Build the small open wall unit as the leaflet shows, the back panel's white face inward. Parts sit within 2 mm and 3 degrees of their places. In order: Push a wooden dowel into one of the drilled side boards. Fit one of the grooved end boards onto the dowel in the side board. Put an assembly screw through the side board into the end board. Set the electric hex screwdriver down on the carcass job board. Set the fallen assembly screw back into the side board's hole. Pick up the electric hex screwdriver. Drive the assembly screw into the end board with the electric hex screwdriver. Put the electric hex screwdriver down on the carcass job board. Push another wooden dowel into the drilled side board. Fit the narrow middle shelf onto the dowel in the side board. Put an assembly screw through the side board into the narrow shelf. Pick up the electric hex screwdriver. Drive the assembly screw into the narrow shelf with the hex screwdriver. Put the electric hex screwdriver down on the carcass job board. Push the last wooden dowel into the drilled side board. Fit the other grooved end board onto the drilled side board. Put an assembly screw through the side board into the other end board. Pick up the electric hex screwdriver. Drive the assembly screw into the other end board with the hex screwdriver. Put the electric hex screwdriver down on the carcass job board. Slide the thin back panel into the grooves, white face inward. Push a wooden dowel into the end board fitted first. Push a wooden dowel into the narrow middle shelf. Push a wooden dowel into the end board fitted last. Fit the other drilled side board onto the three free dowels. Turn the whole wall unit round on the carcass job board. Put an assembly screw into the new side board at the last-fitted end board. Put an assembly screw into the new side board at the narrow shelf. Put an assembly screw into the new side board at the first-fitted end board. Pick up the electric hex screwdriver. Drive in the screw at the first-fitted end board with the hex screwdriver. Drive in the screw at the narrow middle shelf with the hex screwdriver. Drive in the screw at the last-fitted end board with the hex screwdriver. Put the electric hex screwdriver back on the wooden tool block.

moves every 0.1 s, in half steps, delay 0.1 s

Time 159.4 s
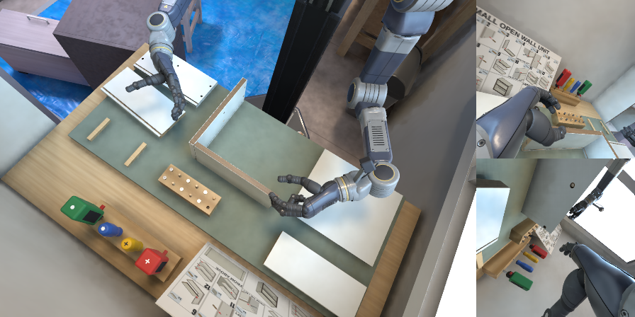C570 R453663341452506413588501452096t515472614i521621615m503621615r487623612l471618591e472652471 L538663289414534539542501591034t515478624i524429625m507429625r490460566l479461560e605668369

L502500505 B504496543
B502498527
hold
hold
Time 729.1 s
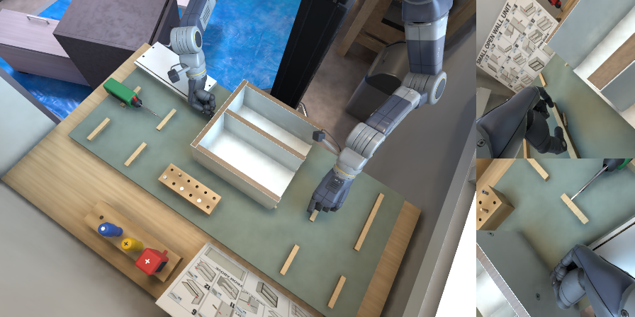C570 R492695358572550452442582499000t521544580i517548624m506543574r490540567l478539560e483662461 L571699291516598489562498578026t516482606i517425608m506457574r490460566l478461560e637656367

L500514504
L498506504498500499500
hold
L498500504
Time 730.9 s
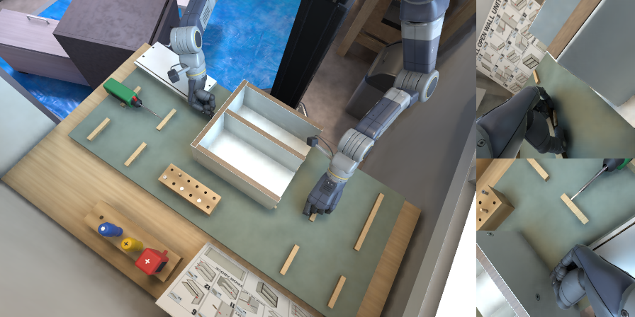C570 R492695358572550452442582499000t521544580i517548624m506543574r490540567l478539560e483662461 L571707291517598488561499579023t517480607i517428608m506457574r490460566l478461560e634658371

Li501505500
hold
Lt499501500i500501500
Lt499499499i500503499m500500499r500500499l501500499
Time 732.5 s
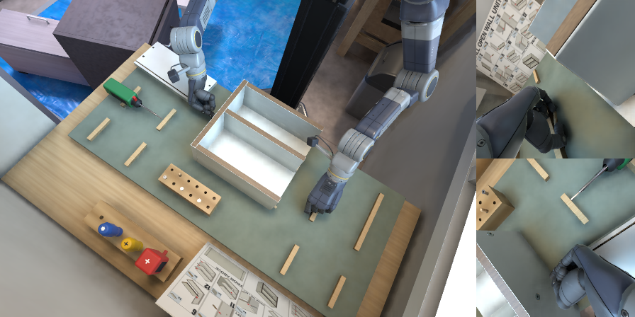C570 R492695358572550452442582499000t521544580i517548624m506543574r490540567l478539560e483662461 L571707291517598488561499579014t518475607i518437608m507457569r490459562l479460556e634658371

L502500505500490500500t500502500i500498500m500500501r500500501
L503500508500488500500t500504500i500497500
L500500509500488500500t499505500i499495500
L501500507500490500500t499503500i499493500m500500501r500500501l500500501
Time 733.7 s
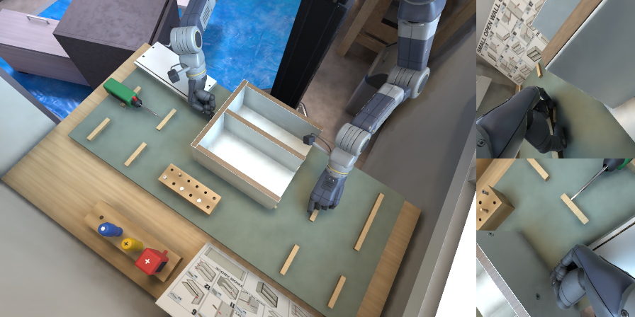C570 R492695358572550452442582499000t521544580i517548624m506543574r490540567l478539560e483662461 L573707294518598490551500586022t517479607i517427608m507457573r490460565l478460559e632661377

L499502515i500501500e507500508
L499500515e509500509
L500500513e509498509
L500502513e509496509
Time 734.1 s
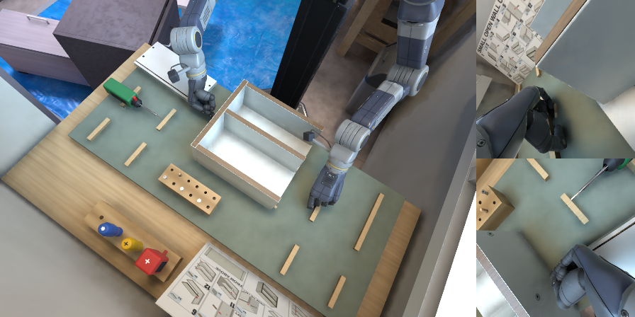C570 R492695358572550452442582499000t521544580i517548624m506543574r490540567l478539560e483662461 L573707297518598490551500586022t517479607i517427607m507457573r490460565l478460559e632662380

L501502512m500500501r500500501e509498509
L500500513l501501501e510498507
L500500513e511498506
L501502512e511496506
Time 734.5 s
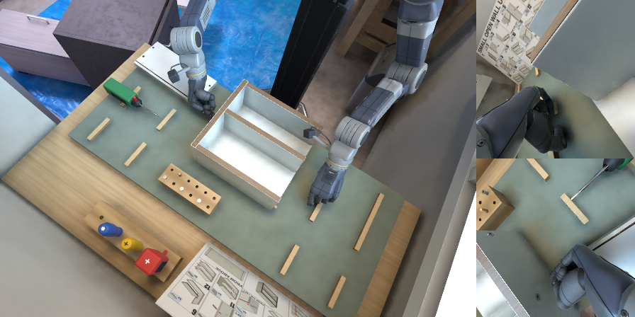C570 R492695358572550452442582499000t521544580i517548624m506543574r490540567l478539560e483662461 L573707299518598490551500586021t517479607i517428607m506457574r490460566l479461559e632662382

Le510496503
hold
L500502504
hold
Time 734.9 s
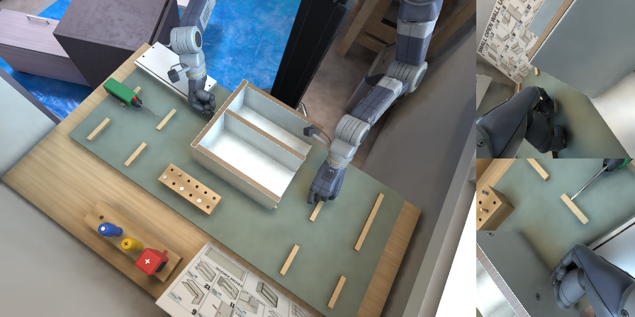C570 R492695358572550452442582499000t521544580i517548624m506543574r490540567l478539560e483662461 L573707300518598490551500586021t517479607i517428607m506457574r490460566l479461560e632662383

hold
hold
hold
hold
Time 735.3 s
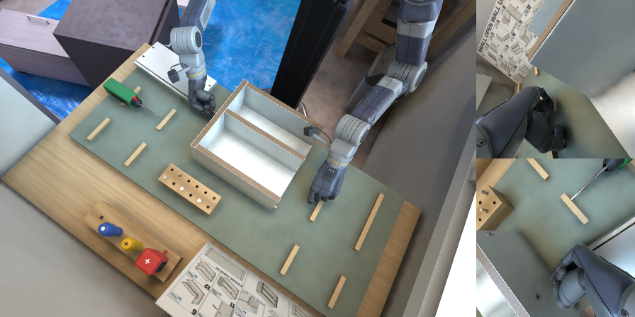C570 R492695358572550452442582499000t521544580i517548624m506543574r490540567l478539560e483662461 L573707300518598490551500586022t517479607i517427607m506457574r490460566l479461560e632662383

hold
L496500507
L494500511
L492502511
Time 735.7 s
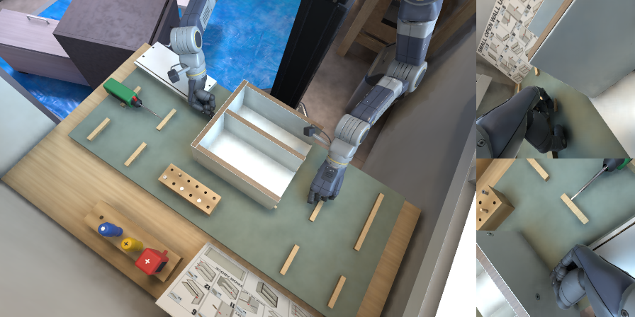C570 R492695358572550452442582499000t521544580i517548624m506543574r490540567l478539560e483662461 L573707301518598490551499586021t517479607i517428607m506457574r490460566l479461560e632663383

L492502511i500500501
L492500511
L492500511
L493500510
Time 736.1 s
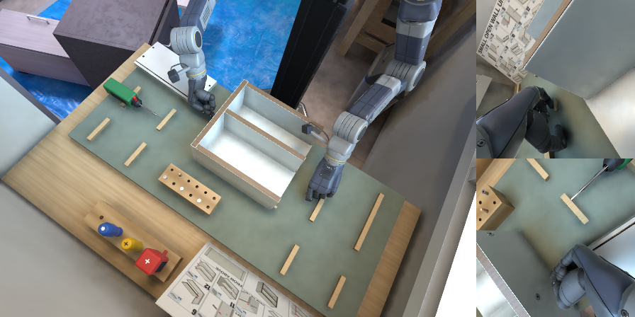C570 R492695358572550452442582499000t521544580i517548624m506543574r490540567l478539560e483662461 L572707302518598490551500586022t517479607i516427608m506457574r490460566l479461560e631663384

L496498507
L499490502
L500482500i500500499
L500478500
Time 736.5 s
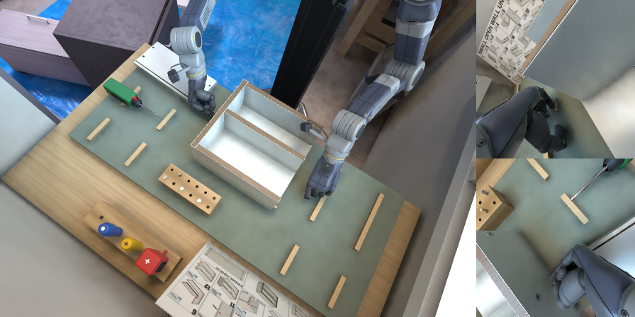C570 R492695358572550452442582499000t521544580i517548624m506543574r490540567l478539560e483662461 L571705303518598490551499586021t517479607i517427608m506457574r490460566l479461560e631663384

L499478502
L500486504
L498496504
hold
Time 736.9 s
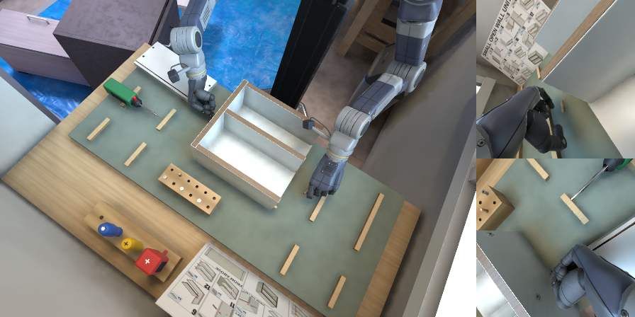C570 R492695358572550452442582499000t521544580i517548624m506543574r490540567l478539560e483662461 L571701303518598490551500586021t517479607i517428607m506457574r490460566l479461560e632663383

hold
Le514494496
Le533480477
Le550464456
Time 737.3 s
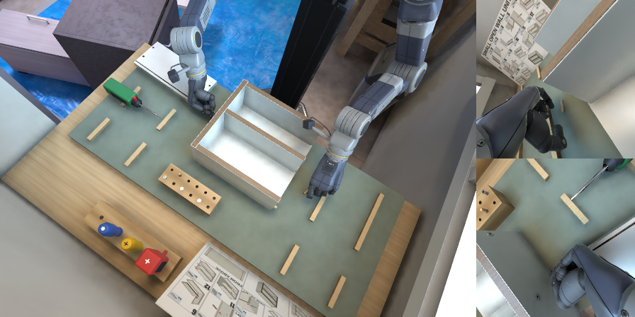C570 R492695358572550452442582499000t521544580i517548624m506543574r490540567l478539560e483662461 L571701303518598490551499586021t517479607i517428607m506457574r490460566l479461560e634661380

Le555456447
Le551452446
Le547448446
Le541444444
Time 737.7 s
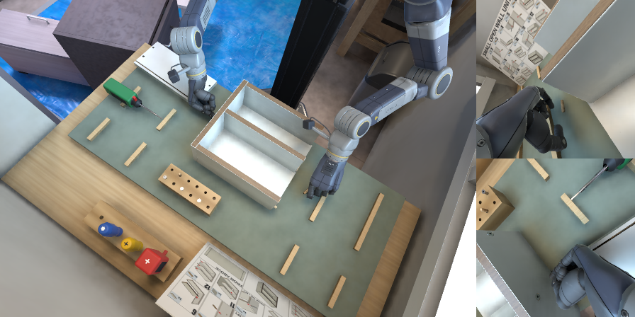C570 R492695358572550452442582499000t521544580i517548624m506543574r490540567l478539560e483662461 L572701303518598490551499586021t517479607i517428607m506457574r490460566l479461560e643652368

Le536442444
Le531438446
Le521448459
hold
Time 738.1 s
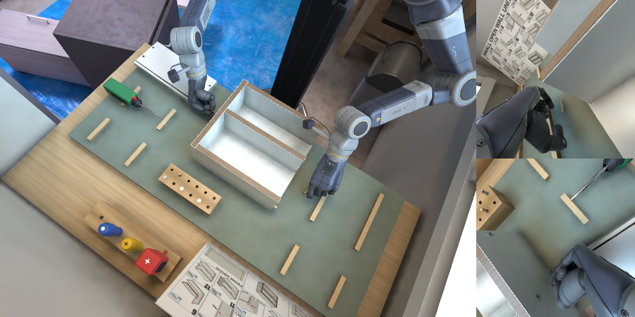C570 R492695358572550452442582499000t521544580i517548624m506543574r490540567l478539560e483662461 L571701303518598490551499586021t517479607i517428607m506457574r490460566l479461560e648641357

hold
hold
L498500504499494502500t500495500i500505500
L499500502499488506500
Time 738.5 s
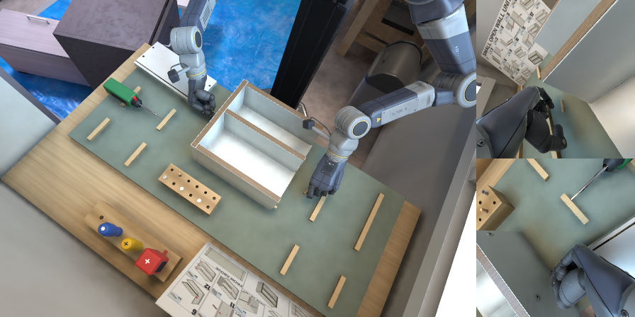C570 R492695358572550452442582499000t521544580i517548624m506543574r490540567l478539560e483662461 L571701303518598490549500587020t517478607i517429607m506457574r490460566l479461560e648641357

L497500501497482510500i500505500
L495500502498474512500i500504500e499520524
L495500502499470515500t500499500
L496500500499468515500t500498500
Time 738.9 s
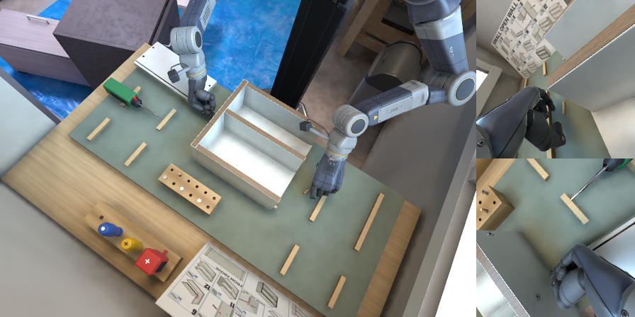C570 R492695358572550452442582499000t521544580i517548624m506543574r490540567l478539560e483662461 L571701302510599492532505595013t517473607i517435608m507457574r490460566l479461560e646647362

L496502503499468515500t500501500i500501500
L496502503499468515500t500500499i500502499m500500498r500500498l500499498
L496500500499468515500i500501500m499500500r500499500l500499500
L495500502498466517500t500498500i500501500m500500499r500500499l500500499
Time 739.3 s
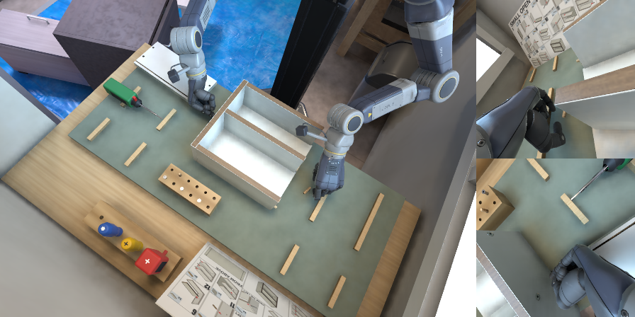C570 R492695358572550452442582499000t521544580i517548624m506543574r490540567l478539560e483662461 L570701302500600492507508599011t517473606i518436607m506457573r490460565l479460559e641654369

L496500503498466517500t501498500i500501500m500500498r500500498l500500498
L496502503499468515500i500499500m500500501r500500501l500500501
L495502502497468514500e483516523
L495500502497468514500
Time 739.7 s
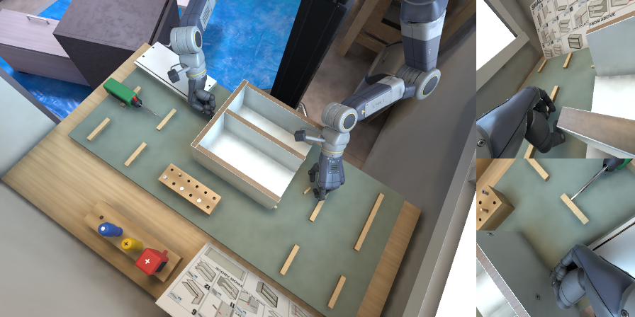C570 R492695358572550452442582499000t521544580i517548624m506543574r490540567l478539560e483662461 L569702302491599490484508598010t518471606i518436607m506457573r490460565l479461559e636658374

L495500502498468517500
L495502502498468517500
L496502503499468515500
L495502504499468515500
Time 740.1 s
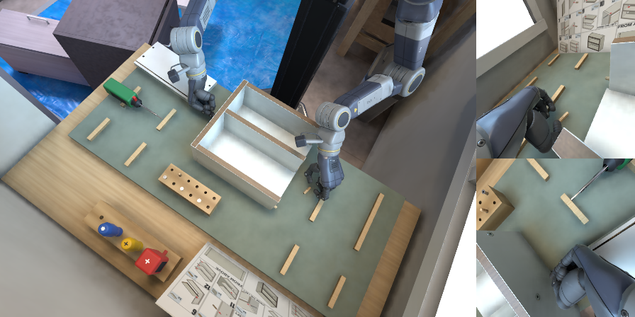C570 R492695358572550452442582499000t521544580i517548624m506543574r490540567l478539560e483662461 L568701302480597484456506589010t518471606i518435607m506457574r490460566l479460560e627664381

L494500503499468515500
L494500503500472513500
L495502502499480511500
L497502501499486506500
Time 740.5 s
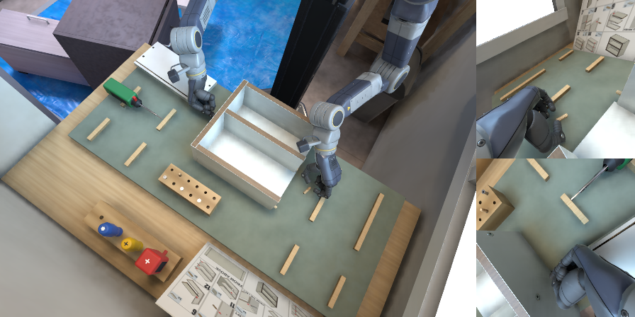C570 R492695358572550452442582499000t521544580i517548624m506543574r490540567l478539560e483662461 L567701301474594479438501578010t518471606i518435607m506457574r490460566l479460560e620667385

hold
hold
hold
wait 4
L496498500
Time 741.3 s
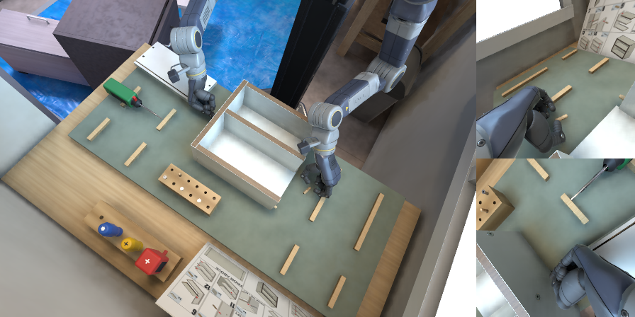C570 R492695358572550452442582499000t521544580i517548624m506543574r490540567l478539560e483662461 L567701301474594478436500576010t518471606i518435607m506457574r490460566l479460560e619667386

hold
hold
hold
L498512499
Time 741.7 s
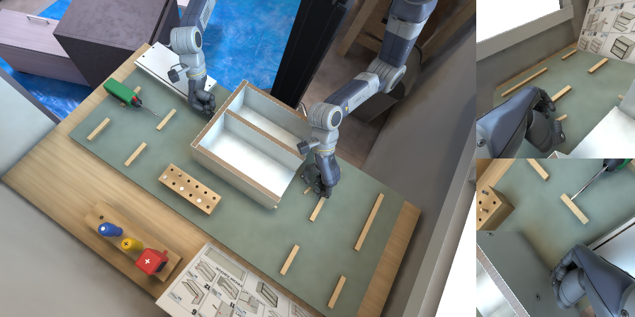C570 R492695358572550452442582499000t521544580i517548624m506543574r490540567l478539560e483662461 L566701301474594478436500576010t518471606i518435607m506457574r490460566l479460560e619667385

L498522499499502502500e516496499
L500524500499504502500e518496500
L500524500
L497518501
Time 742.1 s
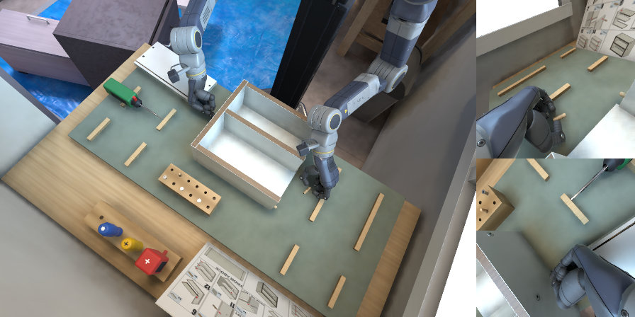C570 R492695358572550452442582499000t521544580i517548624m506543574r490540567l478539560e483662461 L567706301473594478437500578010t518471606i518435607m506457574r490460566l479460560e621667386

L497510501
L499504502
L499504502
hold
